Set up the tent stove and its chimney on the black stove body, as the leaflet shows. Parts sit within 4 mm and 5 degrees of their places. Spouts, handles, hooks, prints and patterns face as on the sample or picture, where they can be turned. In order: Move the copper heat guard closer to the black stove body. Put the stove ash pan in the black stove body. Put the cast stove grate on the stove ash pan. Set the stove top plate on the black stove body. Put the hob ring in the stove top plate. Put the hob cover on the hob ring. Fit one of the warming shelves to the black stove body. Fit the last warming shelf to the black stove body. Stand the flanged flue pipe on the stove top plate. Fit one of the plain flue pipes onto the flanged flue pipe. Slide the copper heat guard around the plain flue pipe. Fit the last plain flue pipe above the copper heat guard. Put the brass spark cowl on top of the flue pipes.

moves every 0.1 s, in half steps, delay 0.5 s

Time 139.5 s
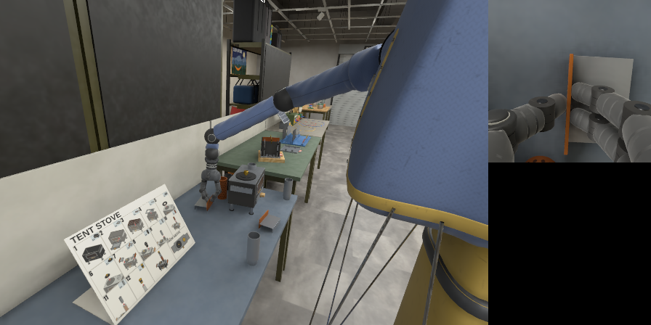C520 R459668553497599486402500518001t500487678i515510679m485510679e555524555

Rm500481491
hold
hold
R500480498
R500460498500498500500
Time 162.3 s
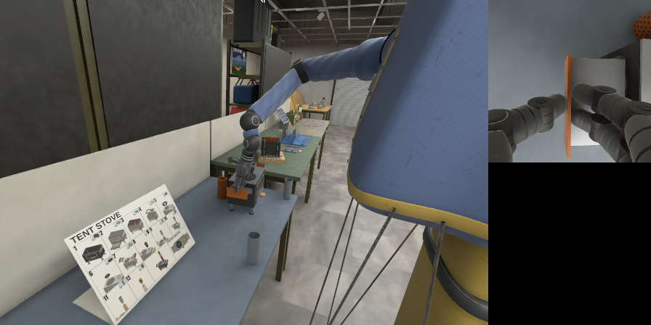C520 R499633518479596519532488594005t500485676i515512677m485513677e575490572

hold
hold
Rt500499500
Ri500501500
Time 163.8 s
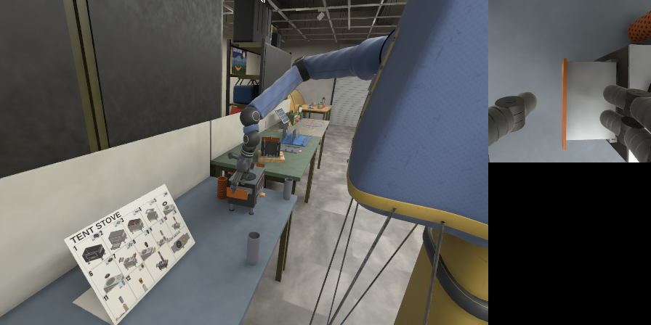C520 R499625521479596519532489594071t500453676i515546678m485546678e580483574

R477494625496506500500
R478502623494506500500
R479506625494506500500
R479512625496506498500
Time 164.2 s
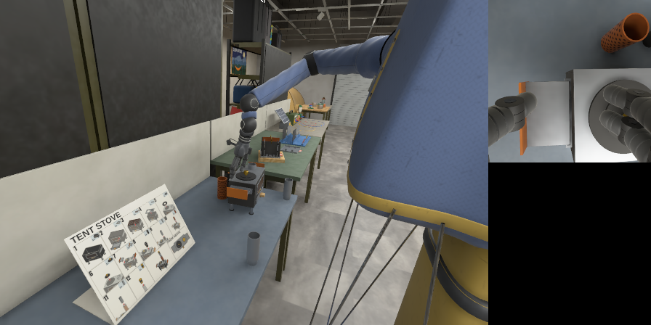C520 R495616543481597516535492593071t500453676i515546678m485546678e593478578

R480516623496506498500
R478524619498506500500e466518494
R480532617498506500500e459524489
R481544605498504500500e449536486
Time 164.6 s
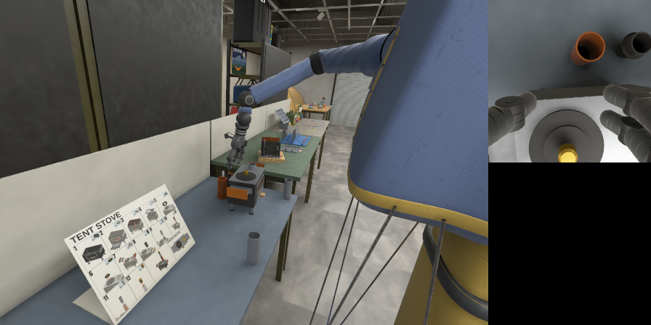C520 R490616569483598512539496592071t500453676i515546678m485546678e598478579

R482554587498504500500e441548484
R490556551e453546485
R497548520502502500500e465538488
R500526500
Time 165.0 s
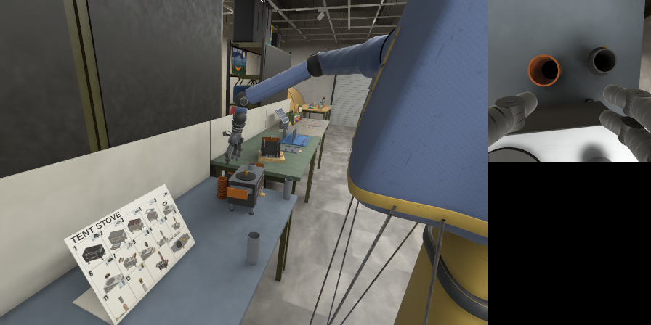C520 R486621596485598509543499590071t500453676i515546678m485546678e593481578

hold
R502496494
hold
hold
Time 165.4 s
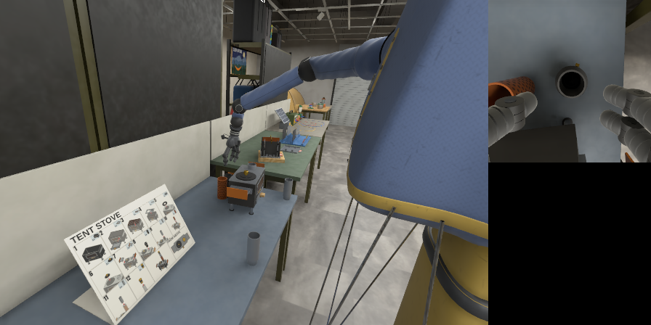C520 R483633612485599506545501590071t500453676i515546678m485546678e584489575

hold
R498512498500508500500
R496530498500516500500
R494552496500526500500
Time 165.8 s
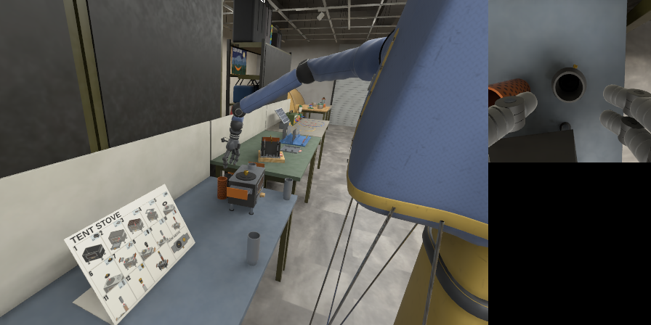C520 R483635611485599507545500589071t500453676i515546678m485546678e584489575

R492564495500530502500
R494562498502522502500
R498552500
R498538498
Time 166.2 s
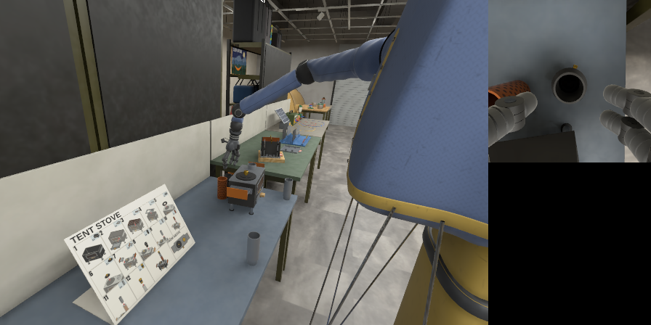C520 R483638612486599508550500587071t500453676i515546678m485546678e582492574

R500528498
R500512498
hold
hold
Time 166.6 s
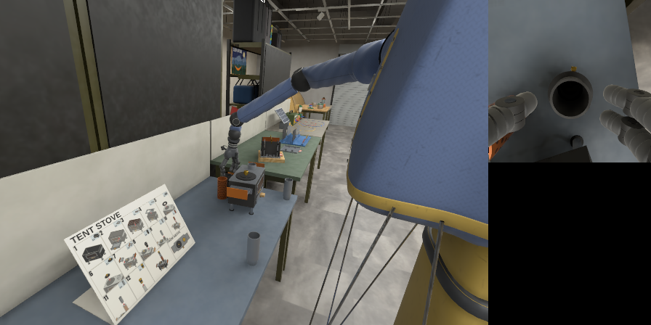C520 R481651612487599510562500578071t500453676i515546678m485546678e577501572

hold
hold
hold
Rt500505500i500495500m500495500
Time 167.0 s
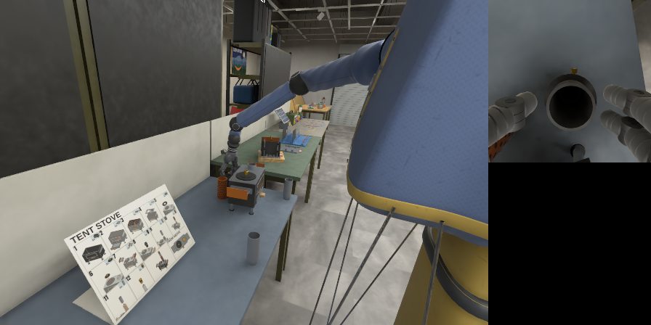C520 R481656612487599510562500579071t500453676i515546678m485546678e576504571

hold
Rt500505500i500495500
Rt500505500i500495500m500495500
Rt500505500i500495500m500495500
Rt500505500i500495500m500495500
Rt500505500i500495500m500495500
Rt500505500i500495500m500495500
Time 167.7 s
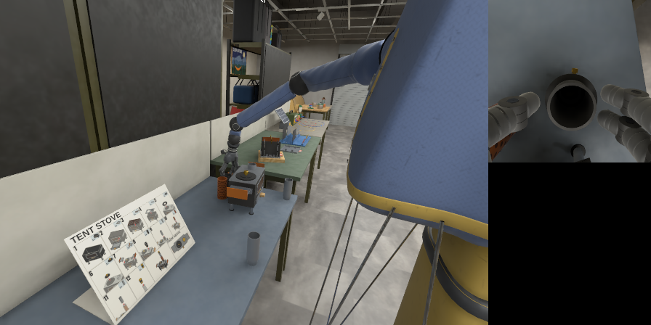C520 R481656612486599510562500579062t500457676i515542678m485542678e576504571

Rt500505500i500495500m500495500
Rt500505500i500495500m500495500
Rt500501500i500499500m500501500
Rt500510497i500493498m500493498
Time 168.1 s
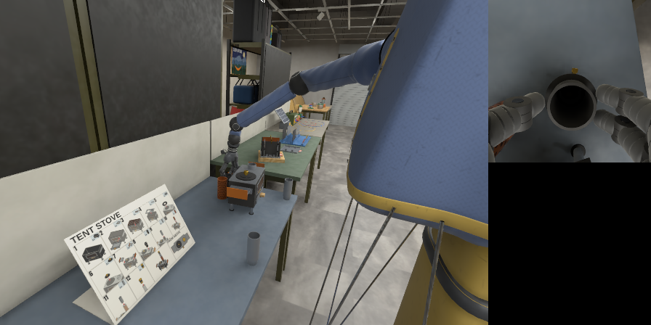C520 R481656612486599510562500579052t500463677i515536678m485537678e576504571

Rt500520494i500485496m500485496
Rt500527490i500479494m500478494
hold
Rt500527490i500478494m500478494
hold
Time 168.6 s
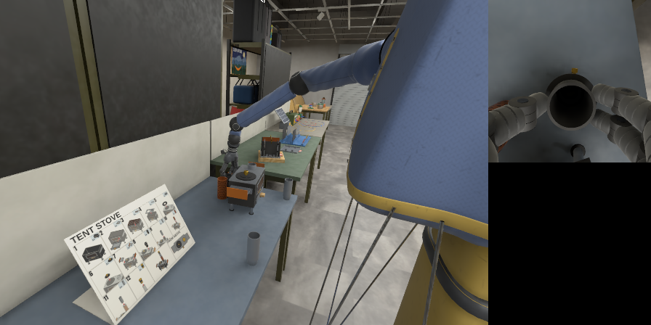C520 R481656612486599510562500579043t500467676i515532678m485533678e576504571

hold
hold
hold
R500494498
hold
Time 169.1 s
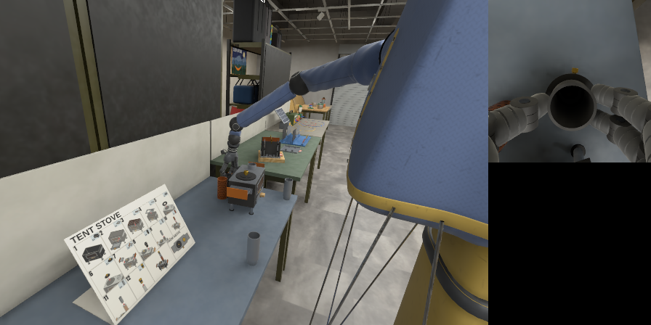C520 R481656612486599510562500579041t500469676i515531678m485532678e576504571

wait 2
R502476496
R502458498500504500500
R502436498500522500500
R502424496500540500500
R506416494498554498500
R507418492498560498500
R509422491498562498500
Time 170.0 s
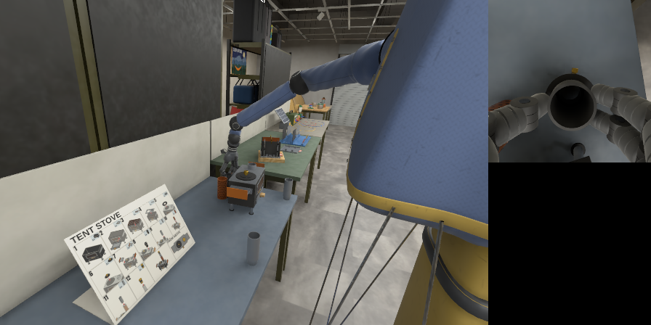C520 R481652612487599511563500578041t500469676i515531678m485532678e577502572

R511426489500564498500
R513428489500564498500
R517432489498564498500e492482497
R519436487498564498500
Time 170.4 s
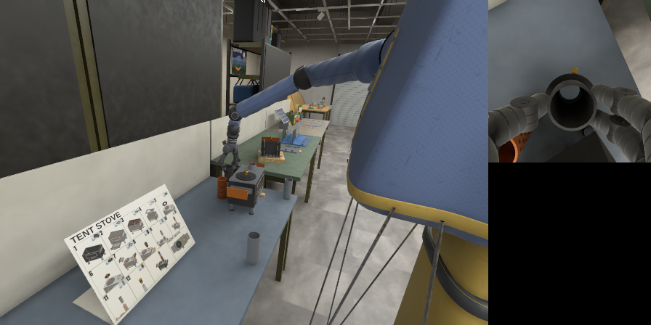C520 R482637611491599514585500552041t500469676i515531678m485532678e581495574

R521436485498566498500
R523440484498566498500
R525442486498566498500
R527444482500564498500e486468499
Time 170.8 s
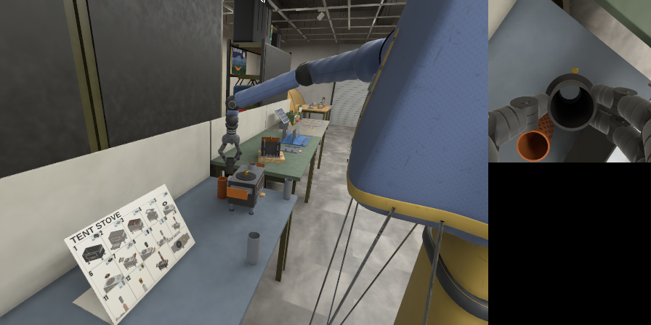C520 R485623610499599516600500509041t500469676i515531678m485532678e583491575

R529446480500564498500e484442497
R530444478498564498500e488430497
R534444476498566500500e490434495
R542452475498564498500e502450498
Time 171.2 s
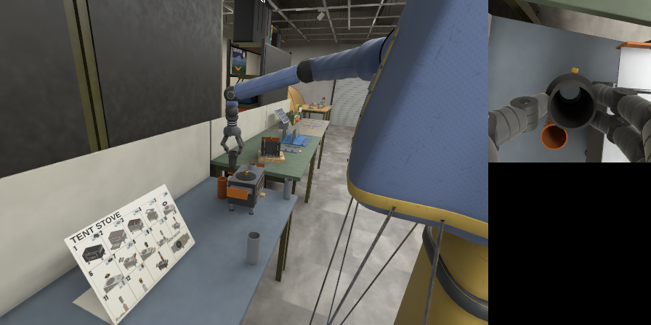C520 R489611607506599514593500463041t500469676i515531678m485532678e584488575

R546452475498564500500e518462503
R550460471498564500500e528478506
R554462470498564500500e536472506
R563472464498564498500e547486509
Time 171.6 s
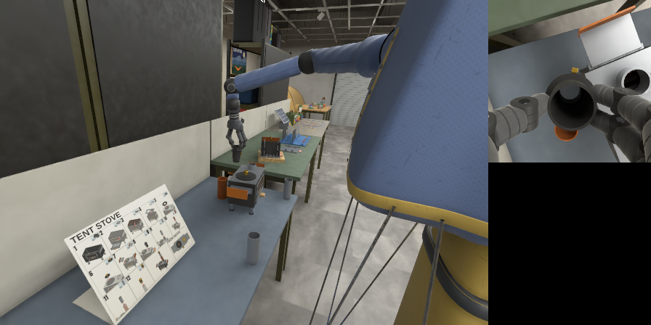C520 R496601603512599509566499425041t500469676i515531678m485532678e585474576

R565478464498562498500e555502512
R561498464498554500500e555516512
R550516469498546500500
R529528480498528500500
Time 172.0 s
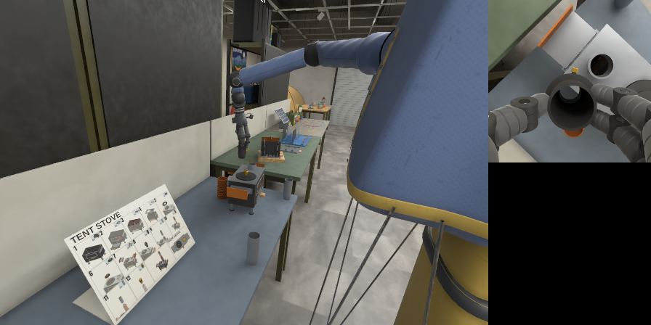C520 R506593598514599503526499403041t500469676i515531678m485532678e593466577

R511530491
R500518496500502500500
hold
R500496498500500500500
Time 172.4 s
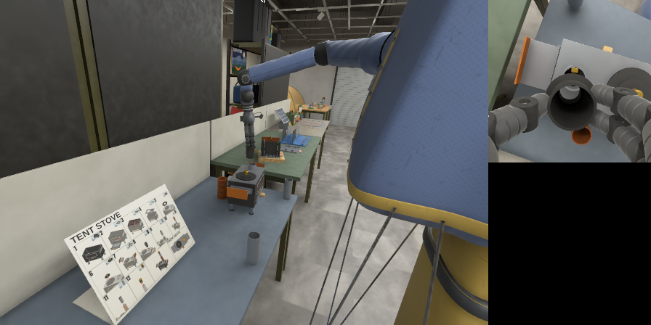C520 R518592591514599497487499401041t500469676i515531678m485532678e606467579

R502494498
hold
hold
R500498496500500498500
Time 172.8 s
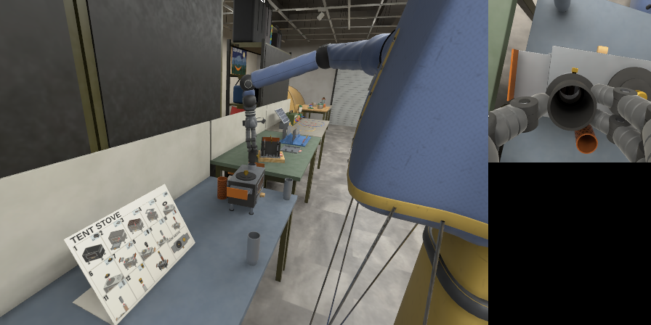C520 R519597590514599495482498402041t500469676i515531678m485532678e606470580

R500502496
R500504496500500498500
R500504496500498498500
R500504496
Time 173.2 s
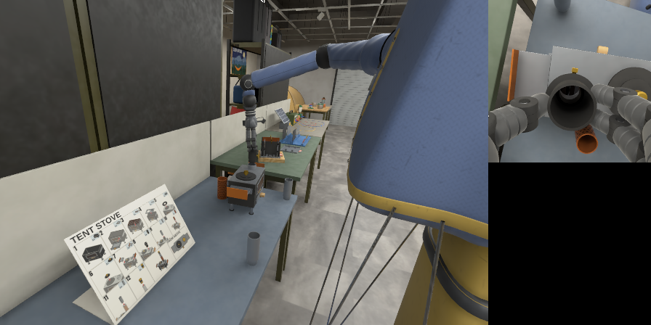C520 R519597590514599495482498402041t500469676i515531678m485532678e606470580

R500506496
R502508496
R502508496
R502508496
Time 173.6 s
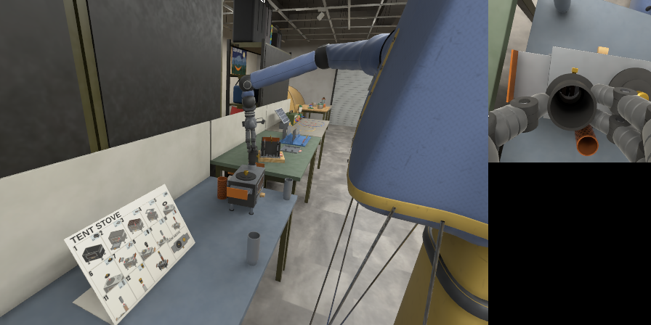C520 R519598590516599495482498402041t500469676i515531678m485532678e604470579

R500506496
R500508498
R500510498
R502512498
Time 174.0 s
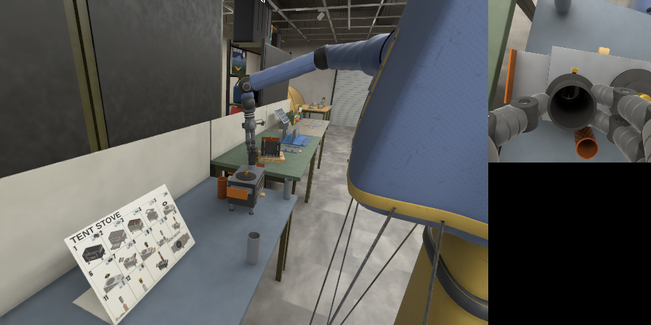C520 R519601590516599495483498402041t500469676i515531678m485532678e604471579

R502512496
R502514496
R502514496
R502514498
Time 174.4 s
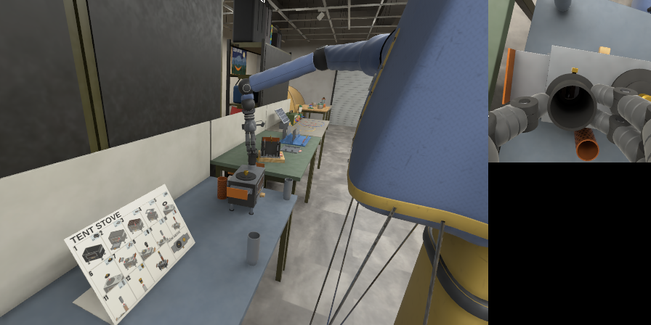C520 R519603590516599495483498402041t500469676i515531678m485532678e603472579

R502512498
R502508496
Rt500525491i500478493
hold
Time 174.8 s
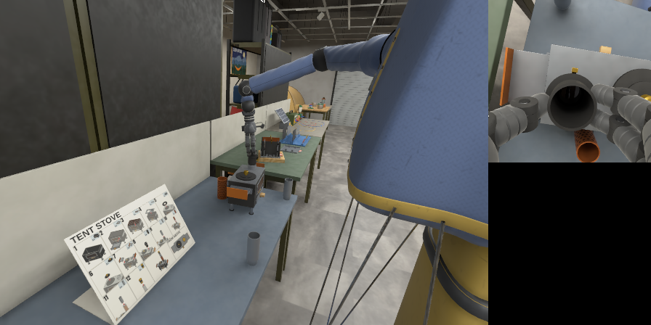C520 R519605590516599495483498402041t500469676i515531678m485532678e602474579

hold
R500496498
hold
hold
hold
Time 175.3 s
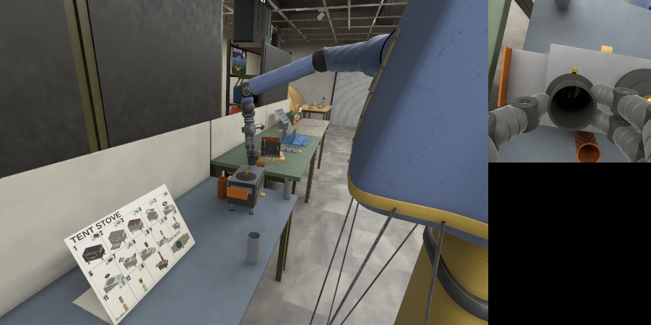C520 R519607590516599495482498402041t500469676i515531678m485532678e602474579

R502494496
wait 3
R500496496t500520494i500483495m500483495
Rt500507499i500494499m500494499
Rt500499500i500501500m500501500
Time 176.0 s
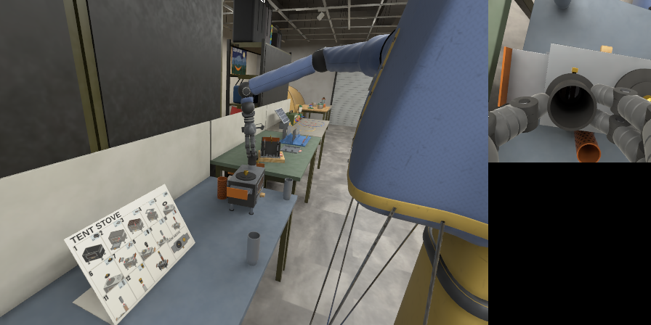C520 R519606590516599495483498402041t500469676i515531678m485532678e602474579

Rt500498500i500502500m500502500
Rt500497500i500503500m500503500
Rt500497500i500504500m500504500
Rt500487500i500512500m500512500
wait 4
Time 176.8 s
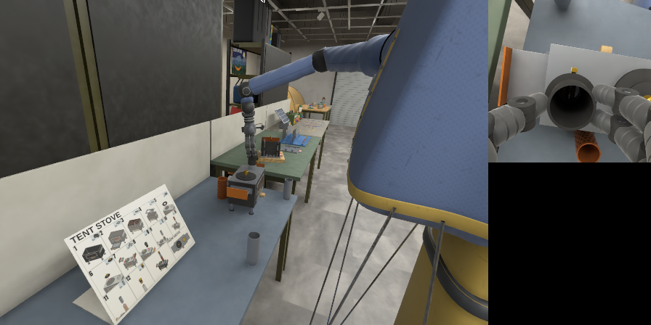C520 R519606590516599495483498402047t500465676i515534678m485534678e602474579

hold
hold
hold
R502494498
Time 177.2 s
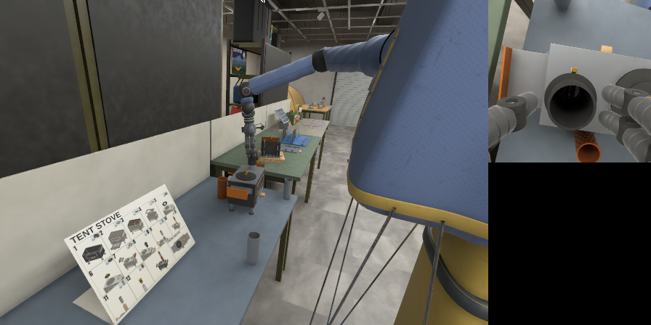C520 R519606590516599495483498402070t500453676i515545678m485545678e602474579

R500484498
R502470498
R512454495502490502500
R527448490506478504500
R553472484510460507500
R572502479513448509500
R578524479516440507500e592512504
